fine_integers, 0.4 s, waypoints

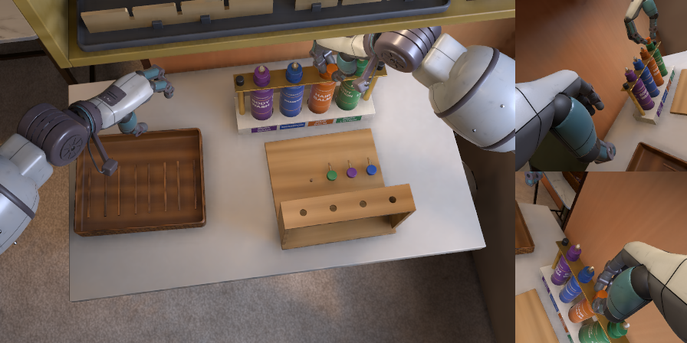R 797 -147 275, 2 -1 -100, 83 56 1, 12, tips 22 42 152, 31 74 154, 6 76 154. L 756 235 268, 23 -21 -95, -71 63 -31, 67, tips 22 -14 153, 30 -102 155, 6 -102 154. Base. Camera 263 77 1195, 33 -4 -94, -13 -99 0
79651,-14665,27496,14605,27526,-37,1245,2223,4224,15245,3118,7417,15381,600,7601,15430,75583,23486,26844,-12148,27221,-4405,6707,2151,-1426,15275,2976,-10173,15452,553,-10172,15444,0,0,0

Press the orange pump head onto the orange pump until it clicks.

82204,-15016,28567,18797,24739,12,0,2515,7498,13853,2955,5432,14591,685,6272,14812,75509,23476,26801,-12150,27224,-4411,6704,2072,-1345,15274,2971,-10234,15431,559,-10145,15426,48,59,0
